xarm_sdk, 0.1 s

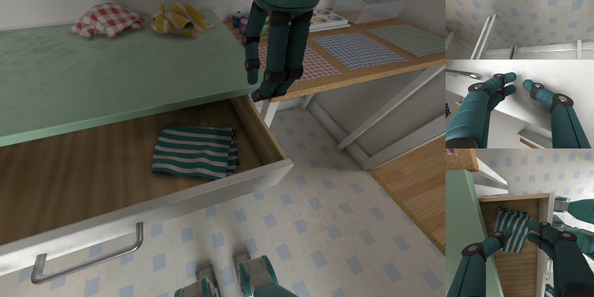R 359 -136 893, 0 0 -100, -100 0 0, 24, tips 0 -21 146, 12 20 146, -12 20 146. L 231 367 720, 68 -44 -58, 43 89 -17, 11, tips 0 14 145, 12 -14 147, -12 -14 146. Base. Head -17 57. Camera 175 -21 1031, 52 -16 -84, -30 -95 0
right.set_servo_cartesian([359.1, -136.4, 893.3, -180.0, 0.2, -90.3])
right.set_gripper_position(163)
right.move_thumb(0.0, -21.1, 145.6)
right.move_index(11.5, 20.0, 146.5)
right.move_middle(-11.5, 20.3, 146.2)
left.set_servo_cartesian([231.2, 367.3, 720.5, -163.5, 52.7, 167.7])
left.set_gripper_position(73)
left.move_thumb(0.0, 14.1, 144.7)
left.move_index(11.5, -13.8, 146.9)
left.move_middle(-11.5, -13.9, 146.4)
base.move(0.0, 0.0, 0.0)
head.move(-17.3, 57.2)

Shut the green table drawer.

right.set_servo_cartesian([358.9, -136.2, 893.2, -180.0, 0.2, -90.3])
right.set_gripper_position(164)
right.move_thumb(0.0, -20.8, 145.6)
right.move_index(11.5, 20.2, 146.4)
right.move_middle(-11.5, 20.5, 146.2)
left.set_servo_cartesian([260.6, 367.5, 720.7, -162.7, 52.5, 169.5])
left.set_gripper_position(81)
left.move_thumb(0.0, 15.1, 145.0)
left.move_index(11.5, -14.2, 147.1)
left.move_middle(-11.5, -14.0, 146.7)
head.move(-17.4, 57.1)
